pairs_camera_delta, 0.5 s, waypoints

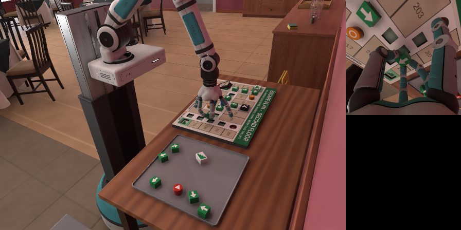R 172 -8 1120, 9 83 55, -55 50 -67, 29, tips 0 -22 147, 89 -29 145, 13 18 146, -14 19 146, -89 -29 145. Base. Camera 689, -9 -83 -55

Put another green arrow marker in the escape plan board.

position x=+2 y=+17 z=+12 rotation rx=-0.1 ry=-0.9 rz=-0.5 grip=-15 thumb thumb_x=+0 thumb_y=+13 thumb_z=-7 index index_x=+0 index_y=+0 index_z=+0 middle middle_x=-4 middle_y=-11 middle_z=-5 ring ring_x=+6 ring_y=-10 ring_z=-5 little little_x=+0 little_y=+0 little_z=+0 | base forward=+0 left=+0 turn_left=+0.0
